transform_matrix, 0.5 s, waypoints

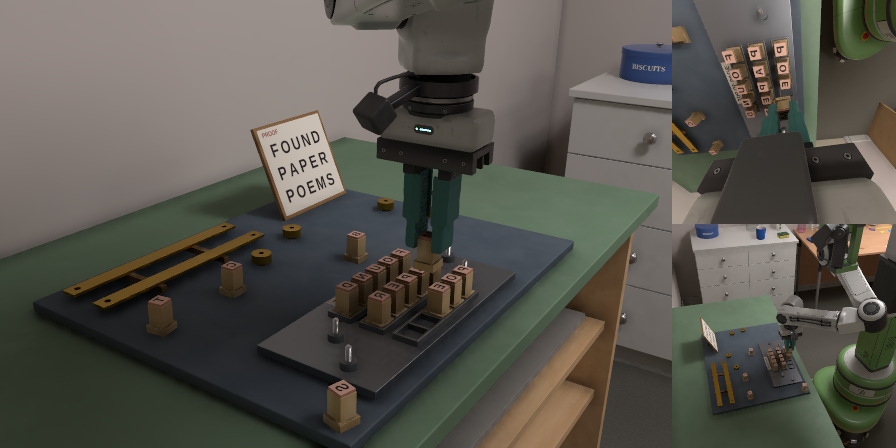R 558 95 120, 1 0 -100, -100 9 -1, 16. Base. Camera 335 718 385, 43 -83 -36, -89 -46 0
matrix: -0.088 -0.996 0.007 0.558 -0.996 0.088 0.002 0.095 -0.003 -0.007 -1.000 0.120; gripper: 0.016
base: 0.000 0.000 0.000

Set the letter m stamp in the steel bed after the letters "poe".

matrix: -0.140 -0.990 0.007 0.555 -0.990 0.140 0.002 0.102 -0.003 -0.007 -1.000 0.069; gripper: 0.000
